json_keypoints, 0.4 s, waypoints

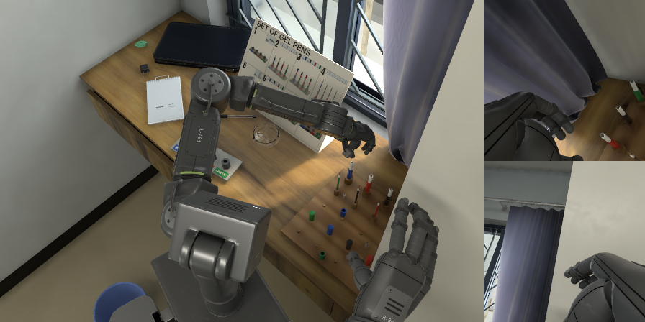R 237 -121 1640, 53 74 -42, 65 -3 76, 81, tips 13 -10 103, 18 89 104, 3 90 105, -11 90 102, -24 88 86. L 572 247 1130, 0 0 -100, -100 9 0, 26, tips 13 -20 105, 20 -58 105, 5 -59 105, -9 -33 56, -18 -32 50. Base. Camera 5 -276 2165, 22 53 -82, 87 -49 -8
{"right": {"points": [173.8, -209.6, 1690.4, 204.6, -119.9, 1601.4, 269.7, -122.6, 1678.1], "thumb": [12.6, -10.4, 103.3], "index": [17.7, 89.0, 104.3], "middle": [3.3, 89.6, 105.3], "ring": [-10.5, 89.9, 102.2], "little": [-23.7, 87.9, 85.8]}, "left": {"points": [571.6, 247.3, 1250.4, 548.5, 249.3, 1130.4, 594.5, 245.0, 1130.4], "thumb": [12.7, -19.5, 104.7], "index": [19.8, -57.9, 105.4], "middle": [5.2, -58.7, 105.4], "ring": [-8.5, -33.3, 55.7], "little": [-18.3, -32.3, 50.4]}, "base": [0.0, 0.0, 0.000]}

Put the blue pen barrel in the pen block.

{"right": {"points": [173.7, -209.5, 1690.2, 204.6, -119.7, 1601.3, 269.6, -122.4, 1678.0], "thumb": [12.5, -10.3, 103.3]}, "left": {"points": [577.1, 263.5, 1205.4, 564.0, 264.7, 1085.3, 591.5, 261.8, 1085.5], "thumb": [13.7, -34.0, 100.7], "index": [18.8, -48.7, 103.5], "middle": [5.2, -49.9, 102.4], "ring": [-8.5, -33.3, 53.7], "little": [-17.3, -33.3, 48.4]}, "base": [0.1, 0.0, 0.000]}
